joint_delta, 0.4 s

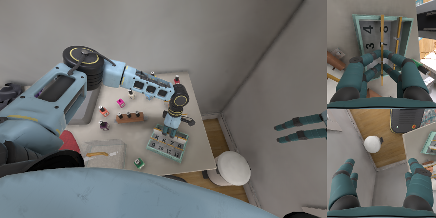R joints 135 95 -116 134 -80 106 131, 321 -365 295, 0 0 -100, 0 100 0, 112, tips 19 -66 131, 19 66 131, -19 66 131, -19 -66 131. L joints 83 17 -114 94 101 -72 63, 339 19 60, -34 6 -94, -93 15 34, 0, tips 19 8 129, 19 -5 130, -19 -5 130, -19 8 130. Torso joints 774. Base. Camera 120 -14 641, 51 14 -85, 23 -97 -2

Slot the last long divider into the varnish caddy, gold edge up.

Rt500500500i500500500m500500500r500500500 L495496498495497503501501t500475484i500538467m500540465r500461467 B500500500
